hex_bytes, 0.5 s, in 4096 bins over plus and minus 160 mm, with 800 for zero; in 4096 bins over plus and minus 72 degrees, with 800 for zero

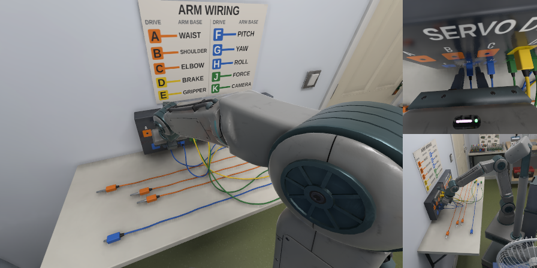R -125 393 483, -20 82 54, 94 0 34, 26. Base. Head 6 36. Camera 464, 0 58 81, 100 0 0

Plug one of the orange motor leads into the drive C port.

7D261E57E93A7D8636C408028007FF800800
